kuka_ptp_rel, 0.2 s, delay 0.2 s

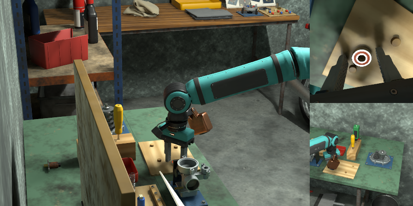R joints 11 1 106 0 72 126, 649 -119 885, 0 0 -100, 67 -74 0, 48. Base. Camera 1032 1326 1730, -19 -90 -39, -98 21 0

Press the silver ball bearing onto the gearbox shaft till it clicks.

PTP_REL {A1 -0.03, A2 0.07, A3 -0.05, A4 0.03, A5 0.03, A6 0.52}
GRIP(7.9)
